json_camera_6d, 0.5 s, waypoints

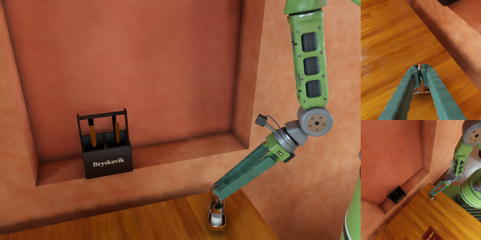R 120 198 953, -68 63 37, 6 -45 89, 1. Camera 644, 0 -89 -45
{"arm": {"position": [0.120, 0.198, 0.953], "rotation": [-0.732, -0.627, -0.267, 0.062, -0.451, 0.890], "gripper": 0.001}}

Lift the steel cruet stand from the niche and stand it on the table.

{"arm": {"position": [0.120, 0.216, 0.958], "rotation": [-0.733, -0.620, -0.279, 0.043, -0.452, 0.891], "gripper": 0.000}}
